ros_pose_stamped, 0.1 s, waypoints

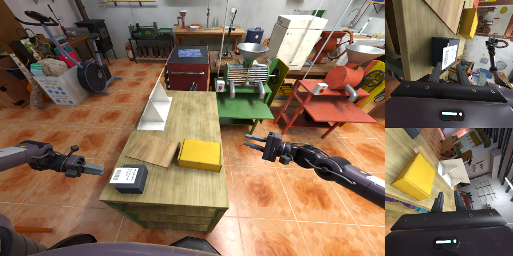R 548 -170 234, 41 88 -21, 38 4 92, 26. L 363 474 117, 14 -88 -46, 9 -45 89, 36. Base. Head 9 46. Camera 135 14 706, 69 10 -72, 15 -99 0
right_pose: {position: {x: 0.5479, y: -0.1705, z: 0.2341}, orientation: {x: 0.292, y: 0.722, z: 0.627, w: 0.034}}
right_gripper: {position: 0.0256}
left_pose: {position: {x: 0.3628, y: 0.4741, z: 0.1169}, orientation: {x: 0.851, y: 0.075, z: 0.036, w: 0.518}}
left_gripper: {position: 0.0360}
base: {forward: 0.0000, left: 0.0000, turn_left: 0.000}
head: {pan: 0.150, tilt: 0.800}

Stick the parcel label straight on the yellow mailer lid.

right_pose: {position: {x: 0.5476, y: -0.1709, z: 0.2342}, orientation: {x: 0.292, y: 0.721, z: 0.627, w: 0.032}}
left_pose: {position: {x: 0.3622, y: 0.4733, z: 0.0969}, orientation: {x: 0.836, y: 0.061, z: 0.038, w: 0.544}}
head: {pan: 0.146, tilt: 0.800}
